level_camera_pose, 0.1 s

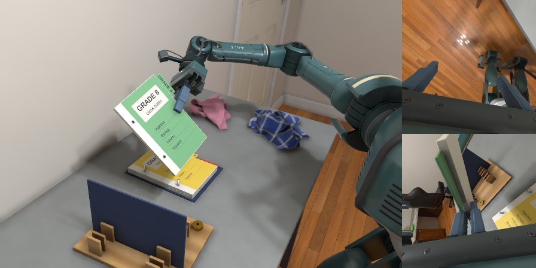R -33 425 807, -23 46 -86, -53 68 51, 8. L 250 350 120, 0 100 0, -8 0 100, 110. Base. Camera 645, 3 52 85, 100 -7 0
R492606452477546414447568551008 L563588280500600500492500600110 B500500500

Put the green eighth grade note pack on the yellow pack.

R494617461481534408468586539000
